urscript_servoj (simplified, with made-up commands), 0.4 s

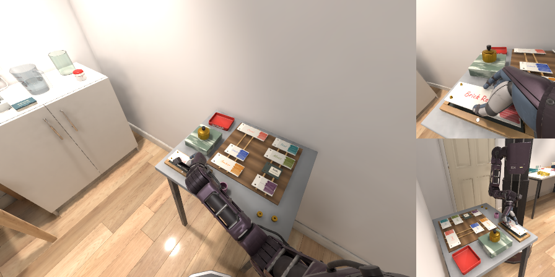R joints 16 6 -34 99 -20 -64 99, 548 -7 821, 49 50 -71, 71 -70 -1, 27, tips 13 11 105, 13 63 105, 5 37 56, -9 35 49, -18 34 45. Torso joints 666. Base. Head -10 47. Camera 129 -15 1387, 68 -12 -73, -17 -99 0
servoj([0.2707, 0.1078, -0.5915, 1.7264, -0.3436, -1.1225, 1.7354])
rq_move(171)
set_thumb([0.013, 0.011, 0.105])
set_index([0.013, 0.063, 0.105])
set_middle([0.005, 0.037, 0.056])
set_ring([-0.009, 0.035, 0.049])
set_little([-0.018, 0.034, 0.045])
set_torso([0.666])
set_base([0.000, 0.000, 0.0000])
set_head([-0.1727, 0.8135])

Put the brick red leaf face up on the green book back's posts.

servoj([0.2900, 0.1447, -0.6449, 1.6982, -0.3414, -1.1099, 1.8072])
rq_move(217)
set_thumb([0.013, 0.017, 0.104])
set_index([0.013, 0.057, 0.104])
set_little([-0.018, 0.034, 0.044])
set_base([0.000, 0.000, -0.0002])
